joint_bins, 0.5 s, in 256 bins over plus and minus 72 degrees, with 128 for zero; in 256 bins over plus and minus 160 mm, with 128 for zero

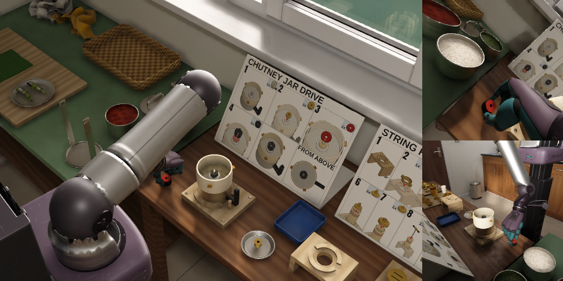R joints -13 83 32 98 34 -47 -46, 447 307 23, 0 0 -100, 95 32 0, 18, tips 15 24 124, 15 70 125, 7 45 64, -10 42 57, -22 41 52. Torso joints 820. Base. Camera -172 -655 1313, 45 55 -71, 77 -64 0

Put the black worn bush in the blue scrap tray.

129 119 130 135 135 128 126 50 128 128 128 128 129 128 127 128 132 128 128 132 128 128 129 129 128 128 128
